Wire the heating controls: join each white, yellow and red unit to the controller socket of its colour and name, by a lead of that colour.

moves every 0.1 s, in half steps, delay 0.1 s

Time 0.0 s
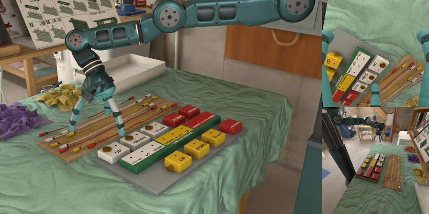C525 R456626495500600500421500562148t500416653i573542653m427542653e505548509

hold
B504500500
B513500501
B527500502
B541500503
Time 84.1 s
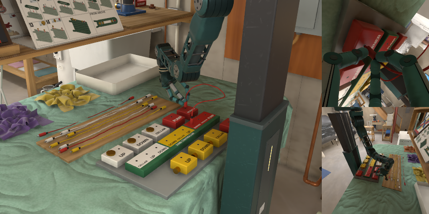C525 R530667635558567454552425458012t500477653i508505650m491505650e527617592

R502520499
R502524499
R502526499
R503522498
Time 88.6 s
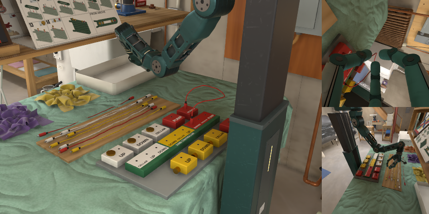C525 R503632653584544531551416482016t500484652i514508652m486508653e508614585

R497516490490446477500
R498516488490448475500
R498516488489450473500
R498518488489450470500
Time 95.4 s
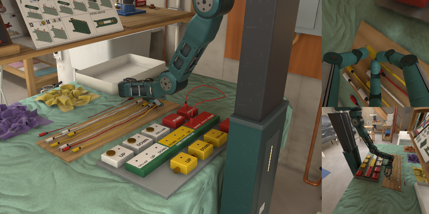C525 R503672649551575543442567453012t500477652i509505649m492505650e510618577

R483460501492544512500
R487478500493528508500
R497490500497512502500
hold
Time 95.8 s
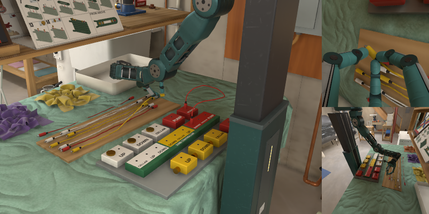C525 R500666648554580526428560466012t500477652i509505649m492505650e503612585

hold
hold
R498502501
R498500501501500502500
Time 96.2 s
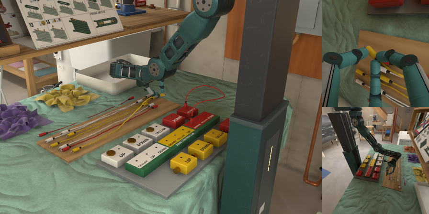C525 R500665648554580526428560466012t500477652i509505649m492505650e503612585

R501492494516502510500
R503484488533504522500
R504480479543504532500
R506480475543504538500
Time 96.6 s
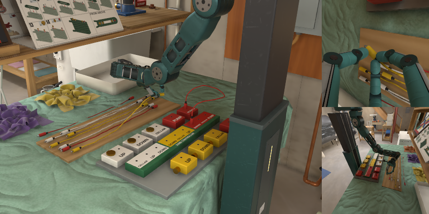C525 R500663647546580537421557477012t500477652i509505649m492505650e510619577

R504482469539502540500
R501484466536502543500
R499486463533502545500
R496488457530502548500
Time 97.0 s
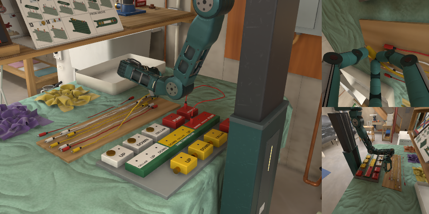C525 R500660641523577559407535491012t500477652i509505649m492505650e523626564

R494492451527502550500
R493494447524502550500
R490496442520502551500
R488498436518504552500
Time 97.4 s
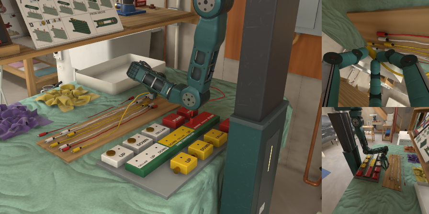C525 R498658631498568573400501496012t500477652i509505649m492505650e538629552

R485502430515506554500
R483504424512508554500
R482504420509510554500
R483504417507512553500
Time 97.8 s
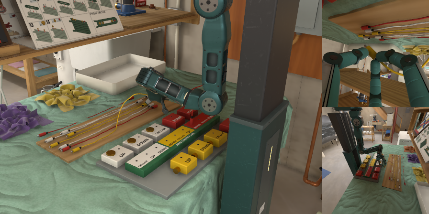C525 R494658616478555581407464499012t500477652i509505649m492505650e553629546

R484506416503512552500
R489506415500512548500
R497502413496512549500
R507500413490512549500
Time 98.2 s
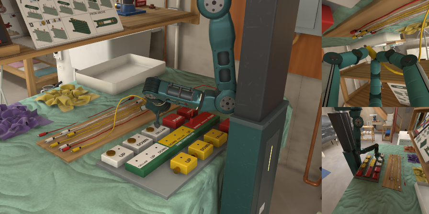C525 R491658598468543584426433505012t500477652i509505649m492505650e563627551

R522496411480510546500
R536492410471508544500
R549490410460508537500
R556490413454510529500
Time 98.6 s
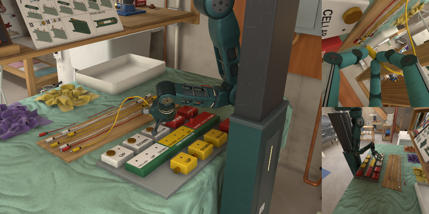C525 R496657580460543581452415522012t500477652i509505649m492505650e572623564

R557498414451516518500
R552510418453522509500
R536528433468530505500
R518544455485534504500
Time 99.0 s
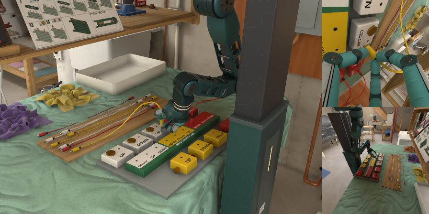C525 R507658562463563568467422554012t500477652i509505649m492505650e569621576

R505536478497526502500
R501516492
hold
hold
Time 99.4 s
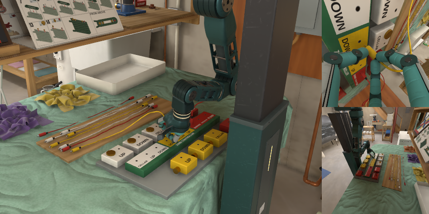C525 R509664558472564571477423560012t500477652i509505649m492505650e566622575

hold
R500508497
R501516494
R501518502
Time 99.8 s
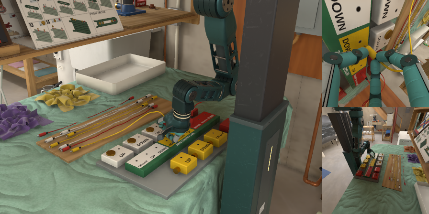C525 R509665557472564571477423560012t500477652i509505649m492505650e565622575

R501514507
R501512507
R500512503
R500516500
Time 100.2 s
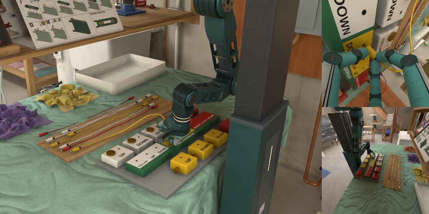C525 R509668558472564571477423560012t500477652i509505649m492505650e567622575

R498520501
R500522503
R500522503
R500518503
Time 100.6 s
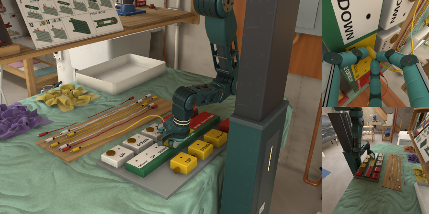C525 R509670558472564572478423560012t500477652i509505649m491505649e566622576

hold
hold
hold
R500504503
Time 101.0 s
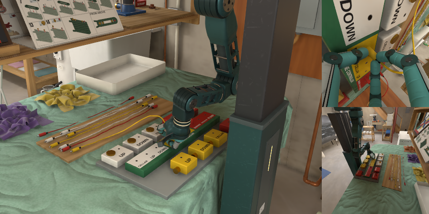C525 R509670558472564572478423560013t500477652i509505649m491505649e566622576

R501494502
R501494502
hold
hold
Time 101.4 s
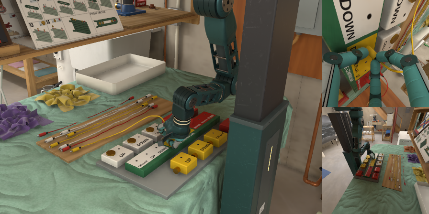C525 R509670558472564571477424560012t500477652i509505649m492505650e566622576

hold
R500500500t500505500i505503503m495503503
R500502500i508504503m492505503
Ri509505503m490506503
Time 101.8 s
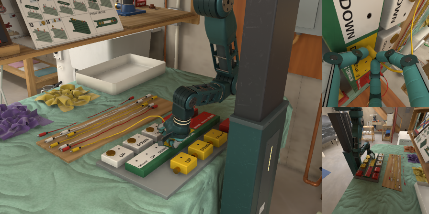C525 R509670558472564571477424560013t500479652i510506650m490505651e566622576

R500498497498500501500i507504502
R499476476497500505500i502501501m498501501
R496452452496502511500m501500500
R475434433489508524500i498499500
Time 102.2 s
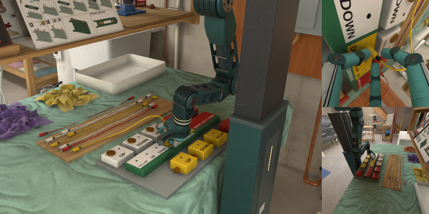C525 R509667555470565570479424561023t500482652i518510653m483510653e562623576

R454428429483512536500
R436428436478516546500
R425430450477516549500
R416430465478516550500
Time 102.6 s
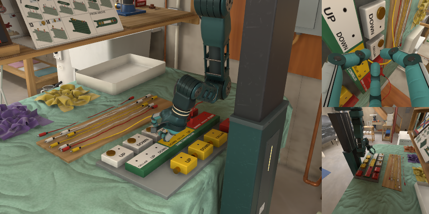C525 R498652541459564565505430572021t500482653i516509653m484509653e553627569

R413428480483516552500
R415426493487516551500
R427430501492514545500
R454454503497508528500
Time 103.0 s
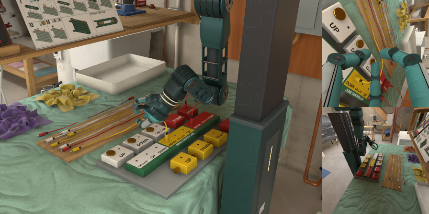C525 R480637538446555564536447577020t500482653i516509653m484509653e550628561

hold
hold
hold
hold
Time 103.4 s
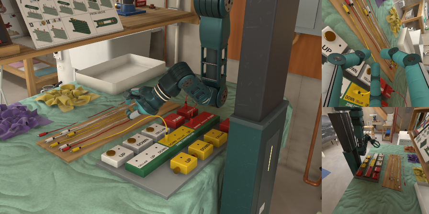C525 R477633538443551565542450576020t500482653i516509653m484509653e550629561

R474506515492504486500t500502500i498499500m502499500
R448512534483506475500t500504499i495497498m505497498
R434522542471502477500t500502500i499499500m502499500
R435532541462498484500
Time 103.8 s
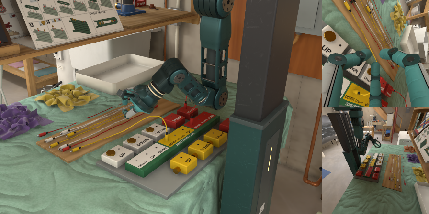C525 R468636543452564559538454580014t500485652i513507652m487508652e547629553

R441538542453498492500
R444540542449500497500
R442544543449502500500
R439548546447502501500
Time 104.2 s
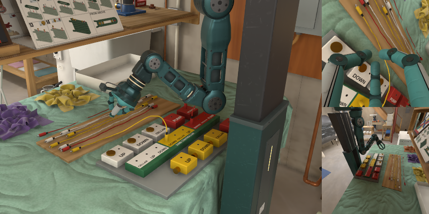C525 R458643550454581537536479591016t500484652i514508653m486508653e544630550

R439552546446504502500
R442550546446504502500
R448548541447504504500
R451546538447506504500
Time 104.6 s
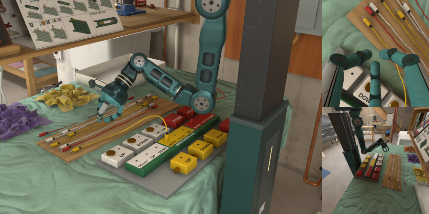C525 R445654559454589505538515591016t500484652i514508653m486508653e536629552

R458544534447506504500
R461542528447508504500
R465542520447508501500
R470542514448510498500
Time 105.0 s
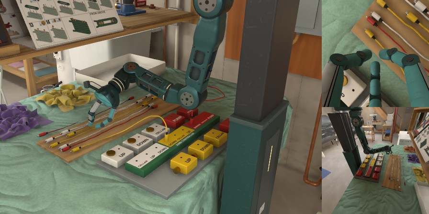C525 R437663565451583474542549577016t500484652i514508653m486508653e527628560

R476544509448512495500
R482544504454512493500
R490528500471506495500
hold
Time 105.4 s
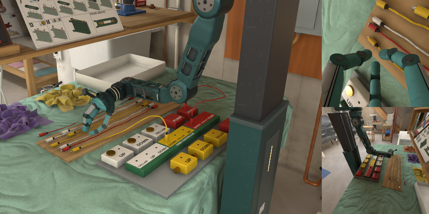C525 R432671566450571450549570552016t500484652i514508653m486508653e520625566

R500502497499500498500
hold
R499504496
R489520483
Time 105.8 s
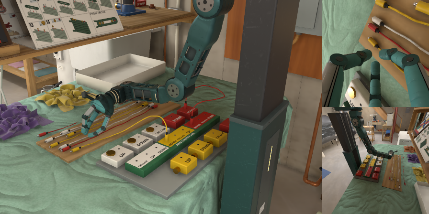C525 R431672565451571449549571551016t500484652i514508653m486508653e519625566

R478538469
R474542464
R476538470
R481530479
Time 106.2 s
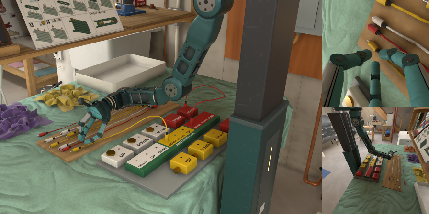C525 R427680559451571449549571551016t500484652i514508653m486508653e515623566

R486524486
R492514493
hold
hold
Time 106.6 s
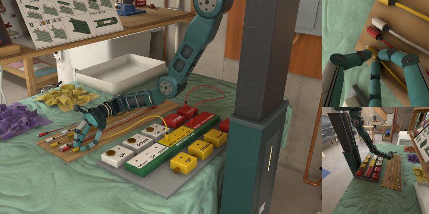C525 R425682557451570449549571551015t500484652i513508652m487508652e512622567

Rt500492500i491495498m509495498
Ri482489488m519489488
Rm517490489
Rt500498500i487493491m513493491
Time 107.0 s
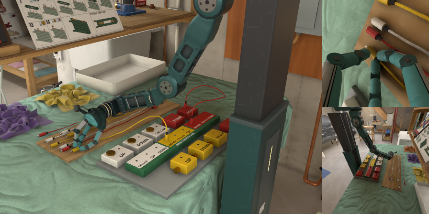C525 R425683557451571449549571551012t500477652i509505651m491505651e512622567

Ri488494492m512494492
Ri488494492m512494492
Ri488494492m512494492
hold
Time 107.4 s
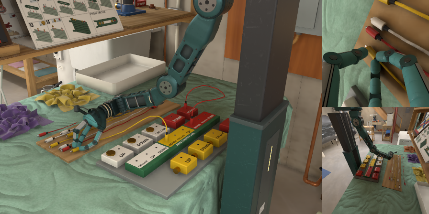C525 R425683557451571449549571551013t500476652i509505650m491505650e511622567

hold
R503474500503492498500
R507448502506482498500
R512432503509468495500
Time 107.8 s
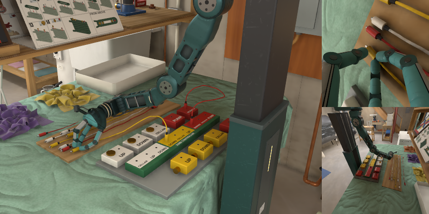C525 R425680557453572448548570554013t500476652i509505650m491505650e512622567

R520436502512458493500
R527448505513454490500
R529464505511456491500
R520480502508472494500
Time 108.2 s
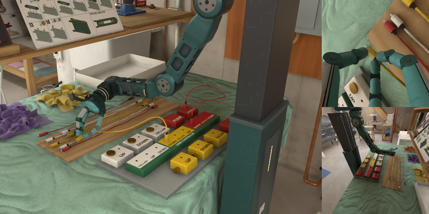C525 R430668558473578444533562571013t500476652i509505650m491505650e507619571

R508492501503488498500
R502498499
hold
hold
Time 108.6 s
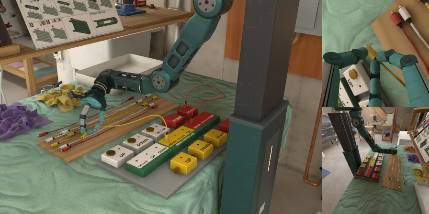C525 R432667558479580444528560575013t500476652i509505650m491505650e505618571

hold
B497500500
B489500500
B481500500
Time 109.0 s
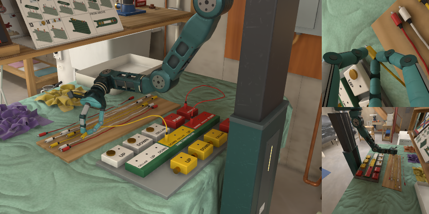C525 R433667557479580444528560575013t500476652i509505650m491505650e506618570

B482500500
hold
hold
R492506506
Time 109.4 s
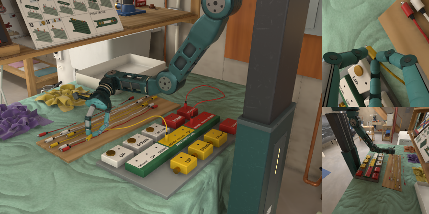C525 R438666553479580444527560575013t500476652i509505650m491505650e510618567

hold
hold
hold
hold
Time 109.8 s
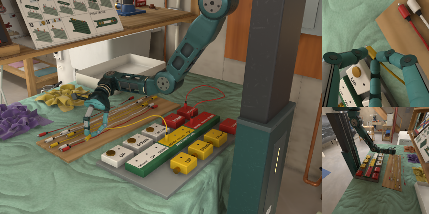C525 R437667554479580444528560575013t500476652i509505650m491505650e510618568

hold
hold
hold
hold
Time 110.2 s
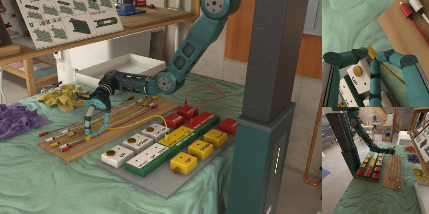C525 R437667554479580444528560575013t500476652i509505650m491505650e510618568

hold
R502492499
R500480500e500482500
R498468501e500464500
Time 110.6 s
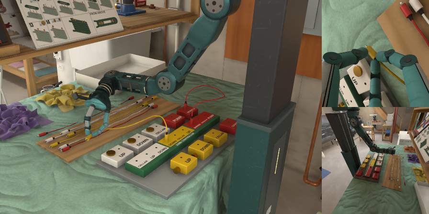C525 R437665554479580444528560575013t500476652i509505650m491505650e510617567

R498462501e498456501
R502472499e500468500
R502486499
hold
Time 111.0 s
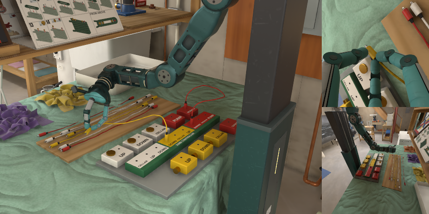C525 R437659554479580444528560575013t500476652i509505650m491505650e510611568

hold
hold
hold
hold
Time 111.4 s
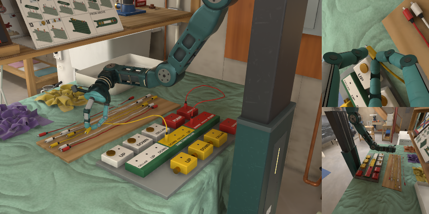C525 R437659554479580444528560575013t500476652i509505650m491505650e510611568

R504494499511494520500
R509490498522488541500
R516490498530484550500
R519490498530484550500
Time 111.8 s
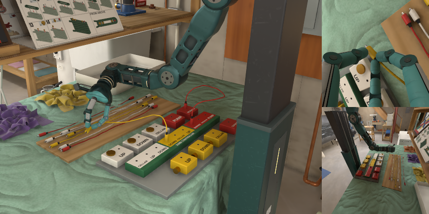C525 R438658554467581451513556582013t500476652i509505650m491505650e517615563

R526492497530484548500
R532492498530484548500
R537494499532484546500
R542496498532482546500
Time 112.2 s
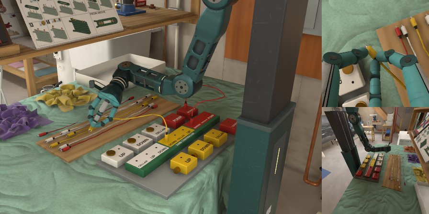C525 R443656554445575463486535593013t500476652i509505650m491505650e531620556

R547498498533482545500
R551498500535480544500
R558500502536480543500
R565502508536478543500
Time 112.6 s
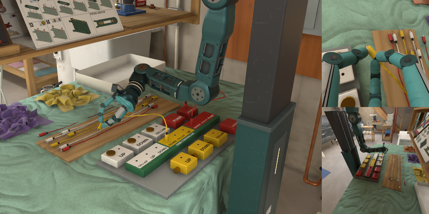C525 R453655554427562471467504594013t500476652i509505650m491505650e544622548

R573504511538478541500
R575504517539480540500
R574500528543484538500
R571494541545488538500
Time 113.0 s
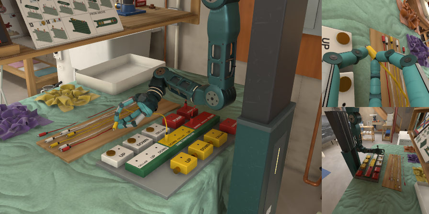C525 R467655557415546475458468585013t500476652i509505650m491505650e555621537

R569488555549494533500
R567484565552498527500
R568480566556502522500
R573480560558502515500
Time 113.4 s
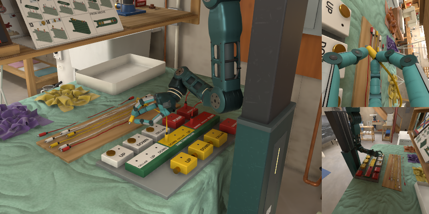C525 R482652569407533485466432565013t500476652i509505650m491505650e554620527

R582482539561498506500
R590486513559494497500
R586492470554486488500
R580494434548476480500
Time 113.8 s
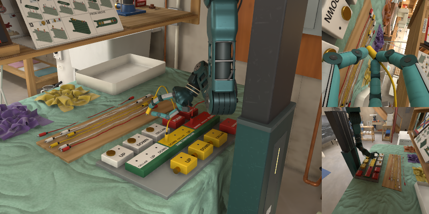C525 R501649573407536495464410526013t500476652i509505650m491505650e545616515

R570496411539466475500
R565498408530460471500
R567504429525454467500
R574510454520452467500
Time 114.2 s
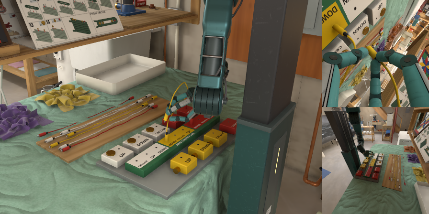C525 R514649556417553484447415497013t500476652i509505650m491505650e532608502

R582520481515450468500
R584526497512450470500
R575530507509446480500
R560536508504442489500
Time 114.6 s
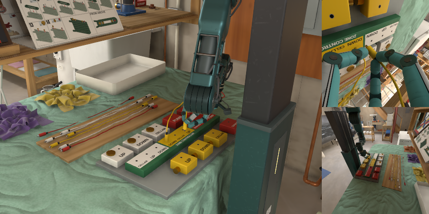C525 R531653552439571465437430467013t500476652i509505650m491505650e531611507

R540542509501442502500
R522544505497446510500
R510528503497466510500
hold
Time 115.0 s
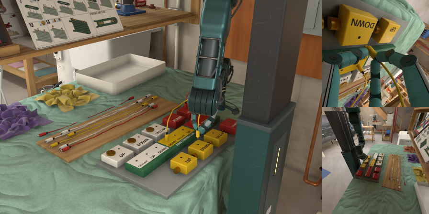C525 R539662552455570444456428446013t500476652i509505650m491505650e536615513

hold
R499500498502500499500
hold
hold
